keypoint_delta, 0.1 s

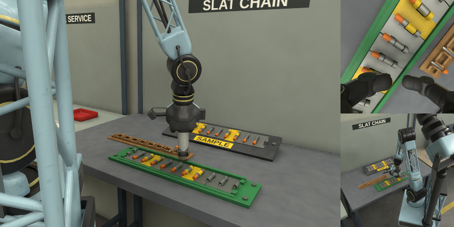R 46 331 750, 3 98 20, 2 -20 98, 14, tips 0 -20 157, 30 125 157, 0 17 160, -30 125 157. Camera 394, 1 26 96, 100 -2 0

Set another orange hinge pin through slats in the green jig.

R492500516505501491522500498t500500500i500499500m500500500r500499500
